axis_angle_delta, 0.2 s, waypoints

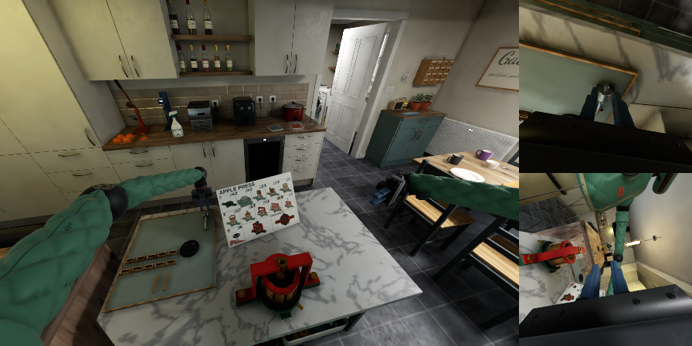R 591 -484 379, -40 91 0, 0 0 100, 20. L 940 231 57, -34 -5 -94, 13 -99 0, 26. Base. Camera 155 -15 824, 82 -8 -56, -10 -99 0

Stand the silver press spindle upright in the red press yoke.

right position: 0.0 0.0 0.0
left position: -0.1 -0.1 -2.2; rotation: 0.01 0.03 -1.00 1.0
base: 0.0 0.0 0.0
